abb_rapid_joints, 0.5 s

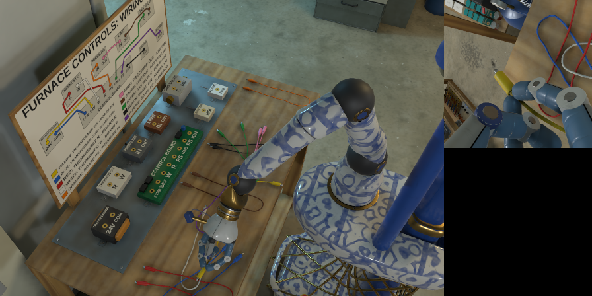R joints -61 21 -17 118 81 29 75, 356 451 998, 9 66 -75, -11 -74 -67, 13, tips 0 28 102, 8 -2 142, -8 -2 142. Torso joints 538. Base. Camera 126 877 2071, 26 -58 -77, -91 -41 1
MoveAbsJ [-60.7,21.1,-16.9,117.5,80.6,29.1,75.3], vmax, fine, tool0;
g_MoveTo 13.3;
Set_thumb [0.0,27.7,101.9];
Set_index [7.9,-2.0,141.6];
Set_middle [-7.8,-1.9,141.8];
Set_torso [538.1];
Set_base [0.0,0.0,0.0];

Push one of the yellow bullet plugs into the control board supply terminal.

MoveAbsJ [-63.6,20.0,-18.1,113.9,72.8,29.3,85.7], vmax, fine, tool0;
g_MoveTo 14.3;
Set_thumb [0.0,27.8,101.8];
Set_index [-8.3,-3.7,132.5];
Set_middle [8.1,-3.7,132.5];
Set_base [0.1,0.0,0.0];
